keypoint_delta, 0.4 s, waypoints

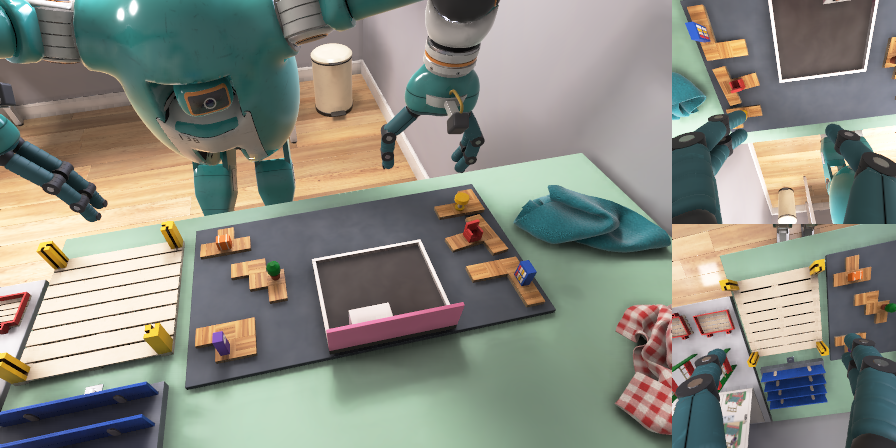R -391 318 332, 0 100 0, 100 0 7, 126, tips 0 -75 146, 12 74 147, -12 74 147. L 118 355 451, -3 100 7, -100 -3 -2, 88, tips 0 56 146, 12 -49 147, -12 -49 147. Base. Camera 542, -3 74 68, 100 4 0

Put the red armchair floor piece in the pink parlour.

R500500500 L571584480525502500477499498t500487500i500512500m500512500 B500500500
